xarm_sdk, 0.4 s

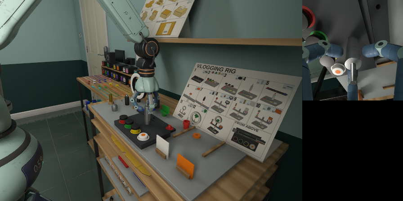R 462 79 914, 0 0 -100, 85 -52 0, 34, tips 0 -25 132, 22 13 133, -22 13 133. Base. Camera 281 -512 1195, 30 89 -35, 95 -32 1
arm.set_servo_cartesian([461.9, 79.0, 914.5, 179.7, 0.0, 58.4])
arm.set_gripper_position(206)
arm.move_thumb(0.0, -24.8, 132.4)
arm.move_index(22.2, 12.7, 133.0)
arm.move_middle(-21.8, 12.9, 132.7)
base.move(0.0, 0.0, 0.0)

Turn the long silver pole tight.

arm.set_servo_cartesian([462.0, 79.0, 914.5, 179.7, 0.0, 109.1])
arm.set_gripper_position(207)
arm.move_thumb(0.0, -25.5, 133.1)
arm.move_index(22.2, 12.9, 133.0)
arm.move_middle(-22.0, 13.5, 132.9)
base.move(0.0, -0.1, 0.0)
